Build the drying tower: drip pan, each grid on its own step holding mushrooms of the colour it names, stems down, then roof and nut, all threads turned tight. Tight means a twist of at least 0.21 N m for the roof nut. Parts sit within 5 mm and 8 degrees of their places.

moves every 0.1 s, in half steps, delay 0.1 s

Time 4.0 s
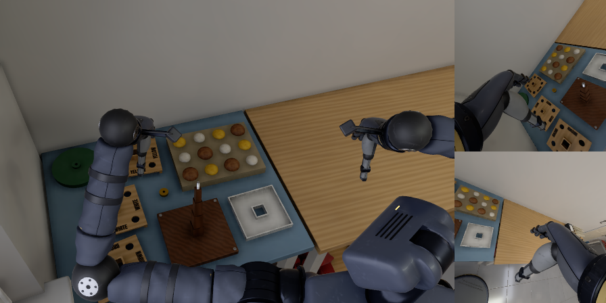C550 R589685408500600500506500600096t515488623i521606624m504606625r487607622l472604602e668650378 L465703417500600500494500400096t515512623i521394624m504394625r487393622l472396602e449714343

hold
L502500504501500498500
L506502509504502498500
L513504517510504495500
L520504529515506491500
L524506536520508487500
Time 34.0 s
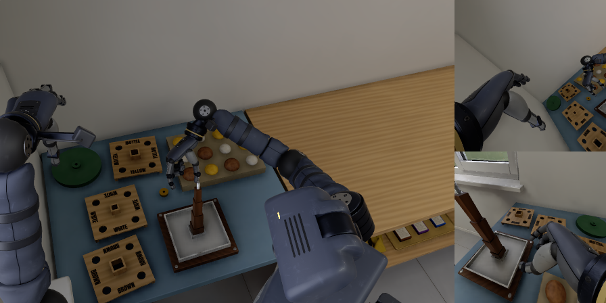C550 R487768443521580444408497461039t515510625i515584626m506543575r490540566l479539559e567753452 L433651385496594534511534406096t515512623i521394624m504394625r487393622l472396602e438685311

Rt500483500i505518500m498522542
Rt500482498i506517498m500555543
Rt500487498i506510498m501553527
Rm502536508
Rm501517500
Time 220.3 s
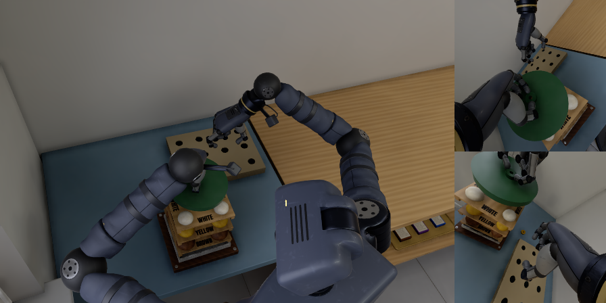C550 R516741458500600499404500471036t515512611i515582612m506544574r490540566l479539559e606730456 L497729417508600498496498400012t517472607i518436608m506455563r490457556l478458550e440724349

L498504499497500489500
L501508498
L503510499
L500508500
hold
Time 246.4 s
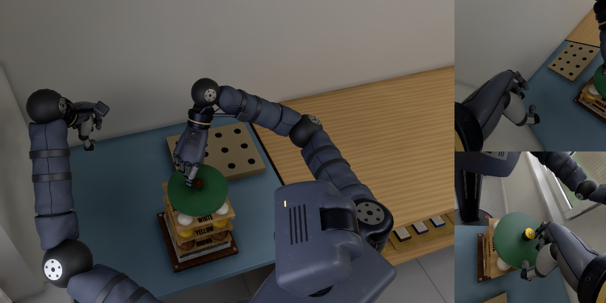C550 R496733428500600500471500404037t515511612i514584613m507543574r490540566l479539560e570718455 L434705429515599496496496400024t516480606i516426608m506457574r490460566l479461560e437705346

R511498524i501495500
R505498508i501498500
Ri500502500
hold
hold
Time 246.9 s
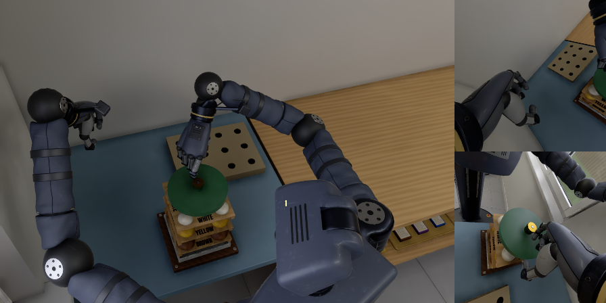C550 R497733431500600500471500404036t515512612i515581613m507543574r490540566l479539560e571718455 L434705429515599496496496400024t516480606i516426608m506457574r490460566l479461560e437705346

hold
R521500497
R538498493
R537500483
R529504473i500503501
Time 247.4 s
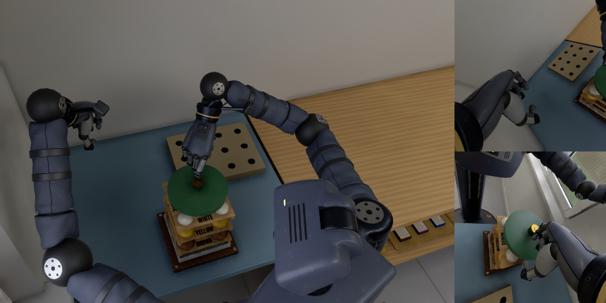C550 R502733430500600500470499404035t515512612i515579612m507543574r490540566l479539560e576719457 L434706429515599495496496400024t516480606i516426608m506457574r490460566l479461560e437705346

R518506464
R508508460i500505502
R495506459i500506502
R483504463e485494498
R474500481i500500499
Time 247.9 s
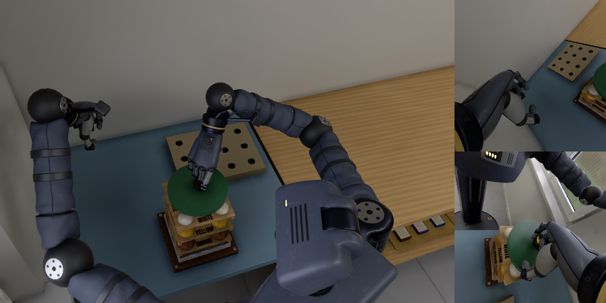C550 R503734421500600500471500404037t515511612i515584614m507543574r490540566l479539560e576720456 L434705429515599496496496400024t516480606i516426608m506457574r490460566l479461560e437705346

R467498500i500498499
R470500514
R478500524
R484500533
R492500540i500494499
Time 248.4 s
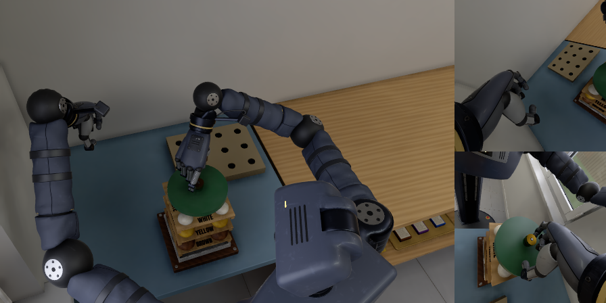C550 R496733424500600500471500404039t515512612i514587614m507543574r490540566l479539560e570718455 L434705428515599496496496400024t516480606i516426608m506457574r490460566l479461560e437705346

R502500542i501493499
R516498538i501493499
R529498518i500498500
R536498499i500501501
R534500483
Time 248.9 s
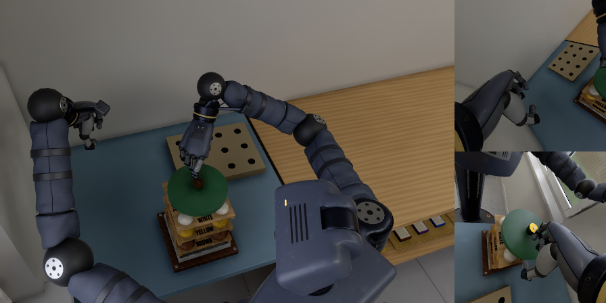C550 R501733431500600500471499404035t515512612i515579613m507543574r490540566l479539560e575719456 L434705429515599496496496400024t516480606i516426608m506457574r490460566l479461560e437705346

R527506472i500503501
R518506467i500504501
R510508461i500506501
R495506459i500506501
R483502463e483496497
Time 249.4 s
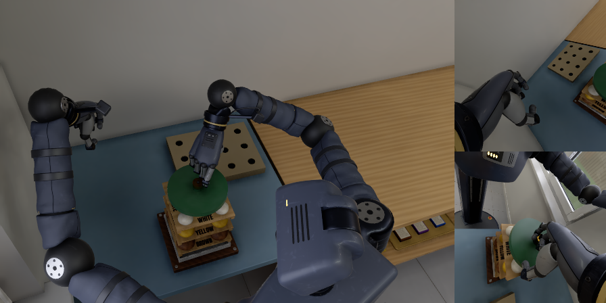C550 R505733423500600500471500404037t515511612i515583614m507543574r490540566l479539560e577721457 L434705429515599496496496400024t516480606i516426608m506457574r490460566l479461560e437705346

R472500480i499500500e479490496
R467500500
R470500514
R478500524i500498499
R485500531i501496499
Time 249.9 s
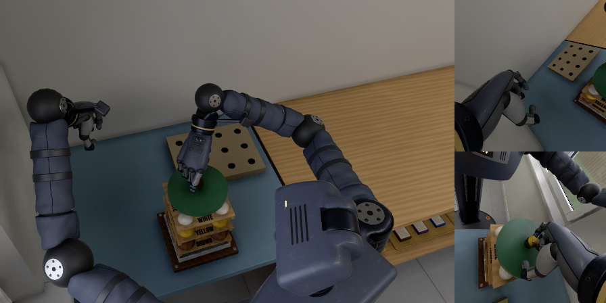C550 R497733422500600500471500404039t515511612i514587614m507543574r490540566l479539560e571719455 L434705429515599496496496400024t516480606i516426608m506457574r490460566l479461560e437705346

R491500537i501494499
R502500542i501492500
R516498538
R530496521i501496500
R536498499i501500500
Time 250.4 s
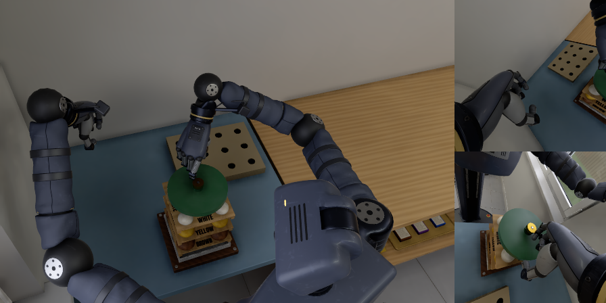C550 R499733431500600500471500404035t515511612i515579613m507543574r490540566l479539560e573718456 L434705429515599496496496400024t516480606i516426608m506457574r490460566l479461560e437705346

R534500483
R526504474i501503500
R517506466i500504501
R510508461i500506501
R497506460i499506501
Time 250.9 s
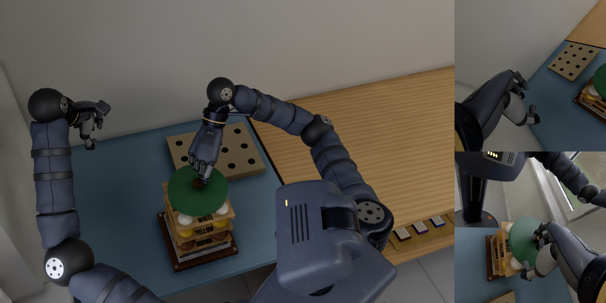C550 R506733425500600500471499404036t515511612i516581613m507543574r490540566l479539560e578720457 L435705429515599496496496400024t516480606i516426608m506457574r490460566l479461560e437705346

R483502463e485492498
R471500482i499500500e473490495
R466498498e469496493
R474502496e475496494
R486504489t500504495i500498500e486502496
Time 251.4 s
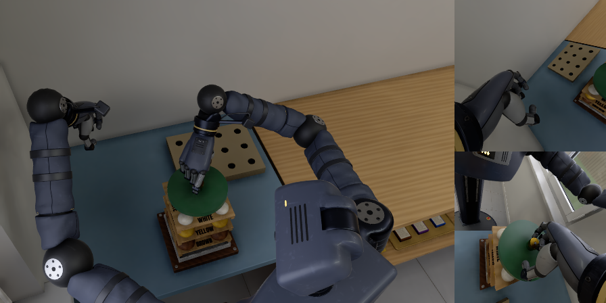C550 R499734420500600500471500404037t515511612i515583613m507543574r490540566l479539560e572719456 L434705429515599496496496400024t516480606i516426608m506457574r490460566l479461560e437705346

R492504483t500505495e492502497
R493504481
R496502488t500504500i501493497m500500499l500500499
Rt501501499i501497495m499500500l501500500
Ri501497495l500500501
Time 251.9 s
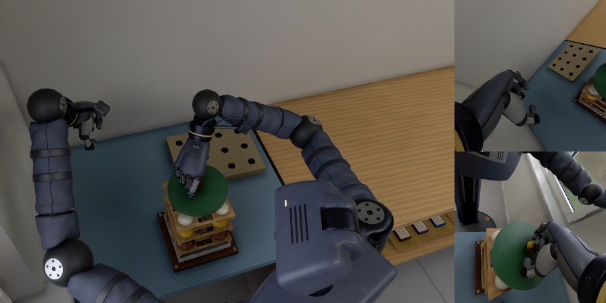C550 R497734417500600500471500404028t516518607i516577610m506543574r490540566l479539559e570719455 L434705429515599496496496400024t516480606i516426608m506457574r490460566l479461560e437705346

Rt501508499i501491497m500500501l500500501
Rt501512500i501489499
Ri501488500
Ri501495500
Rt500499499i501497498l500500499
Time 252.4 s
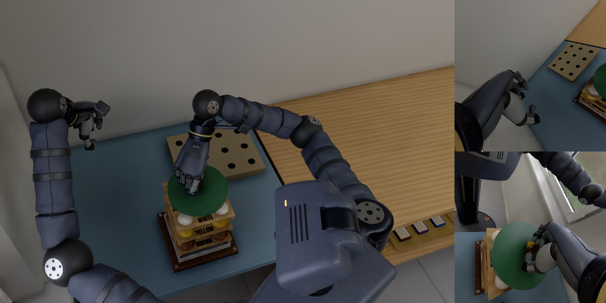C550 R497734417500600500471500404013t517527607i517567608m506543575r490540566l479539560e570719455 L434705429515599496496496400024t516480606i516426608m506457574r490460566l479461560e437705346

Rt500502497i502491495m500500497r500501498l500500498
Rt501510495i503485492r500500497l501500497
Rt501513494i503483491m500500497r500500497
R501498503500512500500t501514495i503482492m500500497r500500497l501501497
R502498504500534500500t501517493i503480491m500500497r500500497
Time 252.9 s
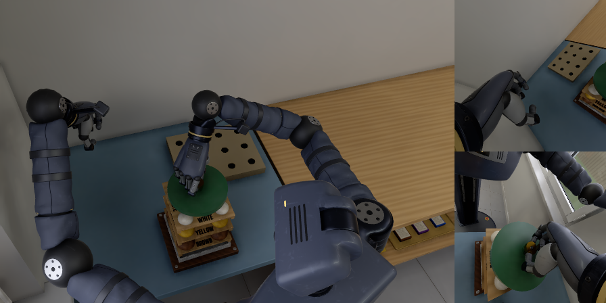C550 R497735416500600500468500405012t517527606i518565607m506543571r490540562l479539556e571719455 L434705429515599496496496400024t516480606i516426608m506457574r490460566l479461560e437705346

R502498504500538500500m500500497r500500497l500500498
R503498502500522500500t502518492m500500497r500500497l500500498
Rm500500497l500500498
Rt504517492m500500497r499501497l500501498
hold
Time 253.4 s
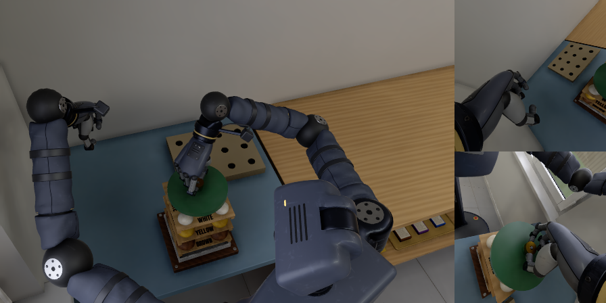C550 R497734417500600500451500413010t515528606i523564608m506543566r490540558l479540553e575719456 L434705429515599496496496400024t516480606i516426608m506457574r490460566l479461560e437705346

R503500502500508500500t505515493m500501498l500501498
R503500502500524500500i499482490m500501498r500501499
R504500500502534501500t504514493l500501499
R503500502502538501500i501483491m500501499r500502499
R503500502500530500500i503483492
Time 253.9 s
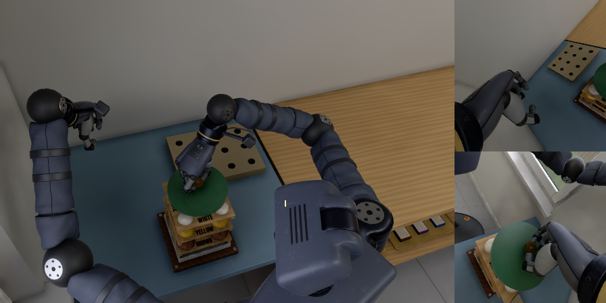C550 R497734417500600500433500425011t517528607i519564608m506545563r490542556l478542551e579719457 L434705429515599496496496400024t516480606i516426608m506457574r490460566l479461560e437705346

hold
R502500501500504500500
hold
Rt504513494
R502500501500510500500
R503500502500526500500
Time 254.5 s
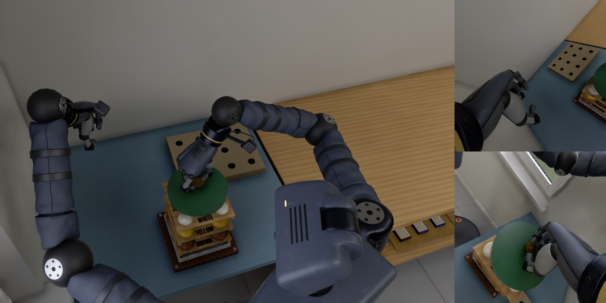C550 R497734417500600500429500430012t516528607i517564608m506545563r490543556l478542551e581719457 L434705429515599496496496400024t516480606i516426608m506457574r490460566l479461560e437705346

R503500502500536500500
R503500502500540500500
R503500502500532500500e521486504
hold
R502500501500506500500
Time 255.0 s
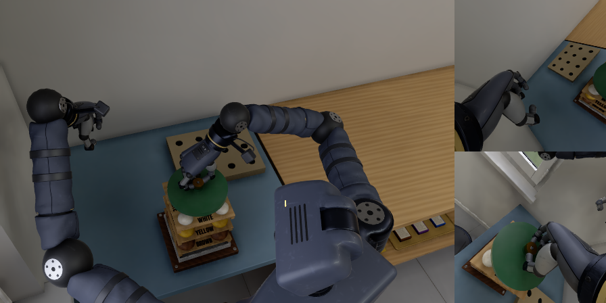C550 R497734417500600500412500452012t515528607i518564608m506545563r490543556l478542551e585716458 L434705429515599496496496400024t516480606i516426608m506457574r490460566l479461560e437705345

hold
hold
R503500502500518500500t506513494i503484492
R504500500500534500500
R504500500500540500500
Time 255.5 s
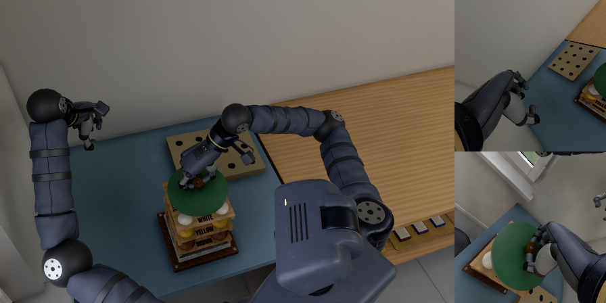C550 R497734417500600500408500461012t515528607i519564608m506545563r490543556l478542551e586715458 L434705429515599496496496400024t516480606i516426608m506457574r490460566l479461560e437705345

R504500500500538500500i502483491
R502500501502524501500
hold
R503500502500504500500t507514493
hold
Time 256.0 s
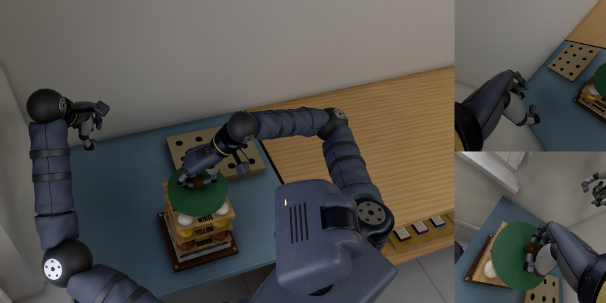C550 R497734416500600500402500480012t515528607i518564608m506545563r490543556l478542551e587714459 L434705429515599496496496400024t516480606i516426608m506457574r490460566l479461560e437705345

R503500502500506500500
R503500502500518500500
R504500500500530500500t508515493
R504500500500524500500
hold
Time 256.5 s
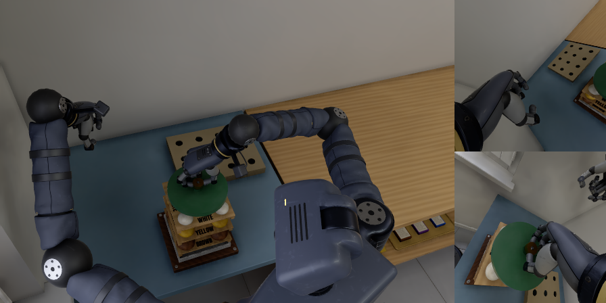C550 R498734416500600500400500493012t515528607i518565608m506545563r490543556l478542551e587713459 L434705429515599496496496400024t516480606i516426608m506457574r490460566l479461560e437705345

hold
hold
R505498503500518500500t500512495
R504498500500534500500
R505500503500540500500t499510496i502485493
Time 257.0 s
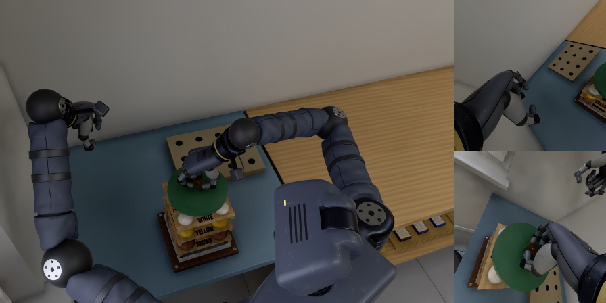C550 R497735415500600500400500503009t522530606i518563608m506545563r490543556l478542551e585712458 L434705429515599496496496400024t516480606i516426608m506457574r490460566l479461560e437705345

R507500504500538500500
R506498506500526500500t501509496i502487494
Rt499505497
R511498509t499503498i502491495
Rt498502499i502492496
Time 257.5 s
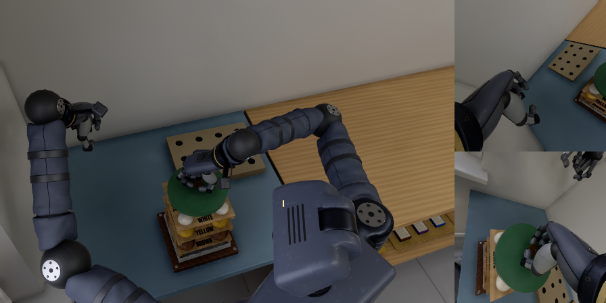C550 R497735415500600500403500525005t522533605i518561607m506545563r490543556l478542551e582710458 L433706428515599496496496400024t516480606i516426608m506457574r490460566l479461560e437705345

Rt498501499i501494497
Rt499500500i500498499
Rt500499500i499500500
Rt500498501i499501500
Rt500496500i500501499
Rt500495500i500502499
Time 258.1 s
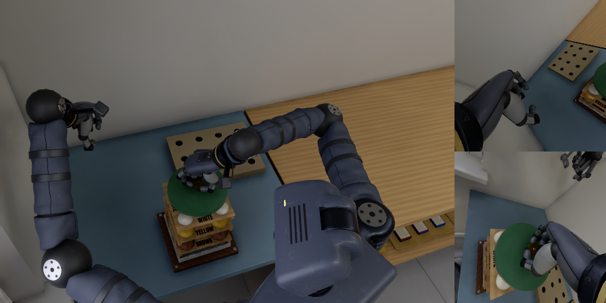C550 R498734415500600500403500525010t523530606i518566608m506545563r490543556l478542551e582710458 L434705428515599496496496400024t516480606i516426608m506457574r490460566l479461560e437705346

Rt496492499i498509499m500499505r500498504l501498502
Rt495492500i497510499m500499506r500499504l500499503
Rt496494501i498509499m500500506r500498507l501498506
Rt498497501i500502500m500500506l500499504
R499500497500496500500t498498501i500498501m500499505r500500503l500500502
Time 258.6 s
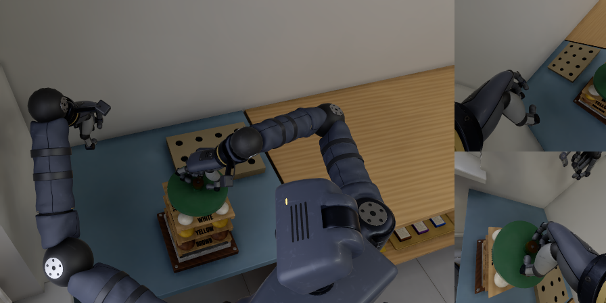C550 R498734416500600500403500525026t518520606i516577607m506544570r490540563l479539556e583710458 L434705429515599496496496400024t516480606i516426608m506457574r490460566l479461560e437705346

R497500498500484500500m500499504r500500502l500500502 L499500497
R497500501500470500500r500500502l501499502
R501500503500464500500r500500502l501499502 L502500501
R501500503500462500500e518506502 Le500498500
R499500502500462500500r500500501l500500501
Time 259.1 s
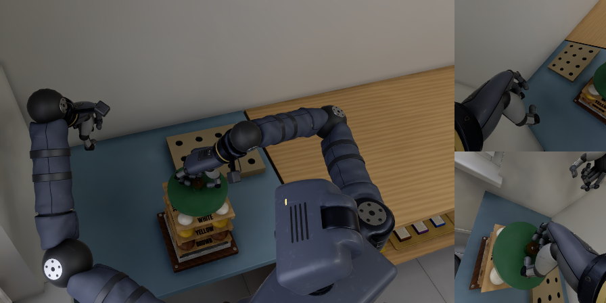C550 R498735416500600500400500499025t516519607i516575608m506543574r490540566l479539559e586712459 L434705429515599496496496400024t516480606i516426608m506457574r490460566l479461560e437705345

R498498499500462500500
R500500500500462500500
R499500502500462500500
R499500502500462500500
R500500500500462500500
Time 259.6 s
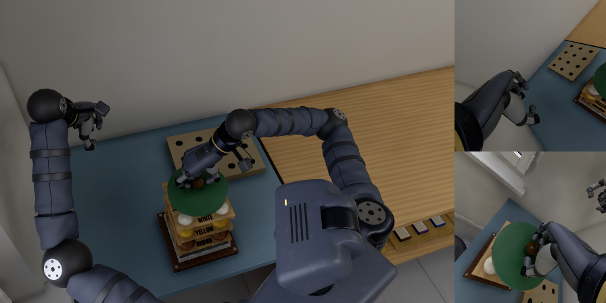C550 R498735416500600500407500463025t516519607i516575608m506543574r490540566l479539560e586715458 L434705429515599496496496400024t516480606i516426608m506457574r490460566l479461560e437705345

R499500502500464500500
R497500501500464500500
R498500499500462500500
R499500502500462500500
R499500502500462500500
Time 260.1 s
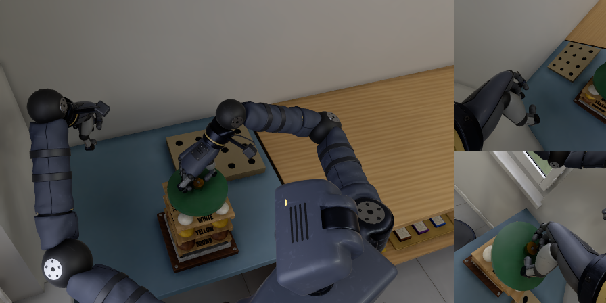C550 R497735417500600500426500433025t516519607i516575608m506543574r490540566l479539560e582718458 L434705429515599496496496400024t516480606i516426608m506457574r490460566l479461560e437705345

R499500502500462500500
R498500499500462500500
R500500500498466499500
R500500500498478499500
hold
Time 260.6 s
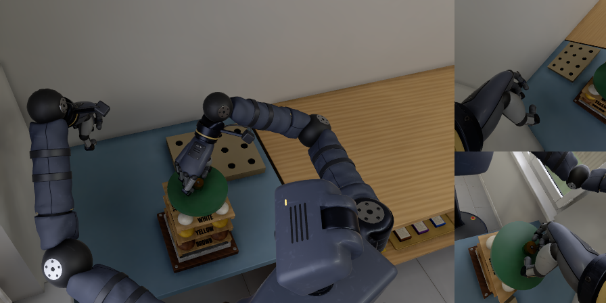C550 R497735417500600499450499413025t516519607i516575608m506543574r490540566l479539560e575719456 L434705429515599496496496400024t516480606i516426608m506457574r490460566l479461560e437705345

hold
Rt501504500i501495500
Rt501512500i501488500
Ri501488500
Ri501494500
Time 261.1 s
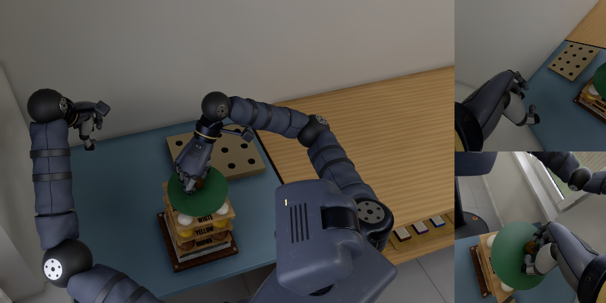C550 R497735417500600499450500413013t517527607i517567609m506543574r490540566l479539560e575719456 L434705429515599496496496400024t516480606i516426608m506457574r490460566l479461560e437705345

Rt500500499i501496498
Rt500505496i502489494m500500497r500500497l500501498
Rt501512493i503483490l501500497
Rt502515493i504481489m500500497r500500497l501500497
R501498503502504501500t502517493i504480490m500500497r500500497l501501497
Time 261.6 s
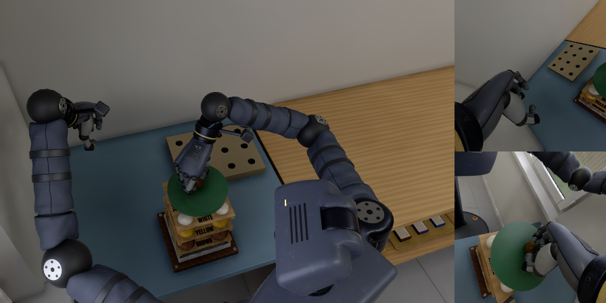C550 R497735417500600500451500413011t517528606i518564607m506543571r490540563l479539557e575719456 L434705429515599496496496400024t516480606i516426608m506457574r490460566l479461560e437705345

R502498504500524500500t502517493m500500497r500500497l501500498
R502498504500542500500m500500497r500500497l500500498e532486508
R502498504500532500500m500500497r500500497l500500498
hold
Rt507517492m500500497r500501497l500501498
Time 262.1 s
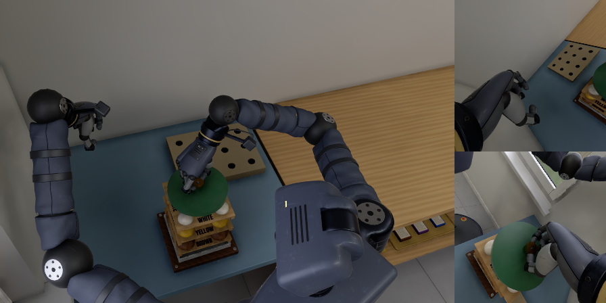C550 R497735416501600500434500425011t513528606i518565608m506543566r490540559l479540553e579718457 L434705429515599496496496400024t516480606i516426608m506457574r490460566l479461560e437705345

hold
R501498503499506502500
R503498502499518502500m500501498r499501499l500501499
R508500498500532500500
R509498496500538500500t504515493i503483491m500501499r500501499l500501499
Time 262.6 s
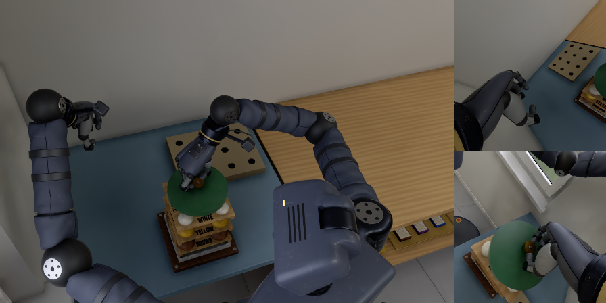C550 R496735418500600500425500434010t515529606i518563608m506544563r490542556l478541551e582717458 L434706429515599495496496400024t516480606i516426608m506457574r490460566l479461560e437705345

R510498495500536500500r500502499
R510498495500522500500t506513494i503484492
R509498494500508500500
hold
Rt507512494
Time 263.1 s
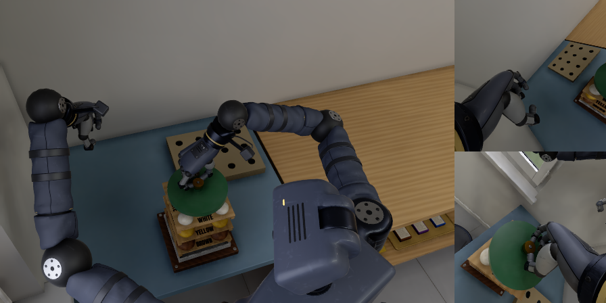C550 R496735418500600499415500448010t513530606i519564608m506545563r490543556l478542551e584716458 L434706429515599495496496400024t516480606i516426608m506457574r490460566l479461560e437705345

R509498494502504501500t508511495i501485493
R508500495502518501500 L504496498
R506500499500532500500
R508498498500538500500i502486493
R508498495500536500500t508510495
R509498489500522500500i502489495
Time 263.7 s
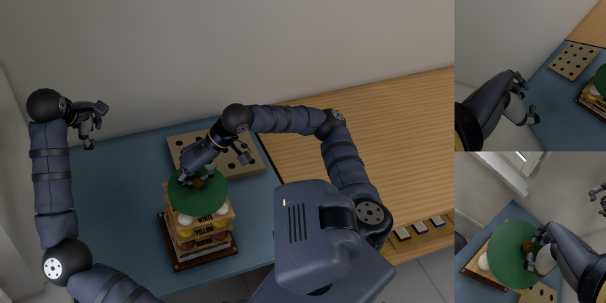C550 R496735419500600500405500469007t516531605i518562607m506545563r490543556l478542551e587714459 L434706429515599495496496400024t516480606i516426608m506457574r490460566l479461560e437705346

Rt506507497i502491496
R508496484t505505498i501492497
Rt505504498i501493497
Rt504502498i501495497
Rt501501499i500498499
Rt500499500i500499500
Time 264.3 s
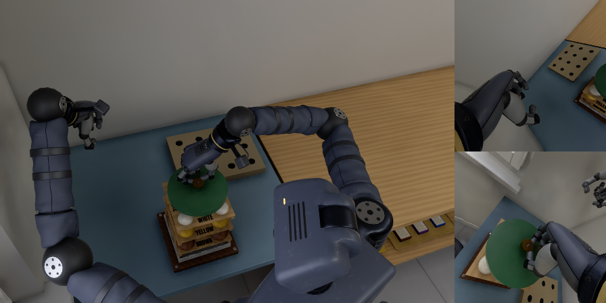C550 R497735420500600500403500475007t516532606i518562608m506545563r490543556l478542551e587714459 L434706430515599495496496400024t516480606i516426608m506457574r490460566l479461560e437705346

Rt500497500i500501500
Rt501496501i500501499
Rt501496500i500502499
Rt501491499i499509499m500499505r500498504l500498504
Rt501490499i499510498m500498507r500499503l500499503
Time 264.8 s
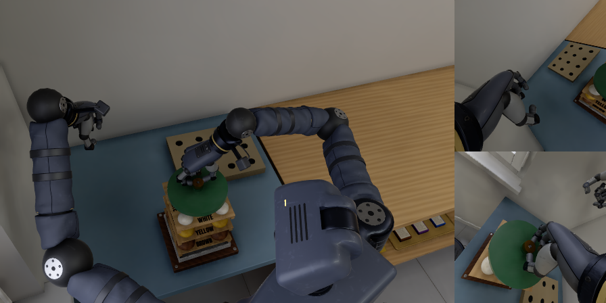C550 R497734418500600500403500475014t515527606i517568608m506545563r490543556l478542551e587714459 L434705429515599496496496400024t516480606i516426608m506457574r490460566l479461560e437705345

Rt501493500i499508499m500499507r500498506l501498506
Rt501498501i500501500m500500506r500499504l501500503
R500500500500498500500r500500504l500500503
R500500500500484500500m500501503r500500502l500500502
R499500497500470500500r500500502
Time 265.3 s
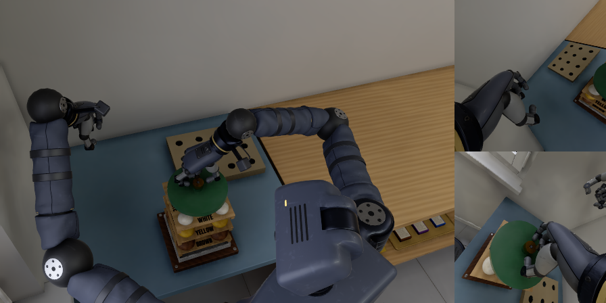C550 R497734418500600500404500473025t516519607i516575607m506543573r490541563l478540557e587714459 L434705429515599496496496400024t516480606i516426608m506457574r490460566l479461560e437705345

R498500499500464500500r500500502
R498500499500462500500r500500502l500500501
R499500497500462500500r500499501
R499500497500464500500r500499501
R501500498500464500500
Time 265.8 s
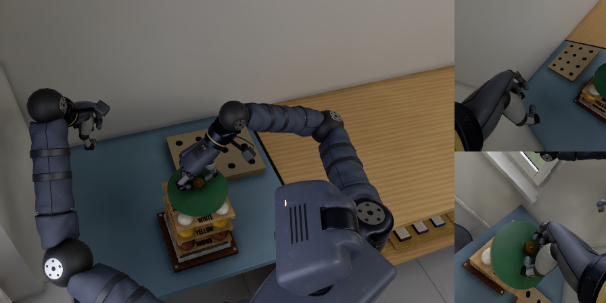C550 R497735417500600500419500442025t517519607i516575607m506544574r490540566l478540559e583717458 L434705429515599496496496400024t516480606i516426608m506457574r490460566l479461560e437705345

R501500498500466500500e485504498
R500500500500478500500
hold
hold
Rt500504499i500496500
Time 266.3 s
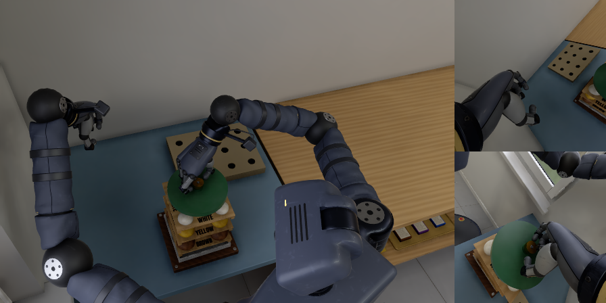C550 R497735417500600500432500426025t517519607i516575607m506544574r490540566l478540559e580718457 L434705429515599496496496400024t516480606i516426608m506457574r490460566l479461560e437705345

Rt501511500i501488501
Ri501488500
Rt501507500i501495500
Rt500501499i501496498
Rt500505496i502489494m500500497r500500498l501500498
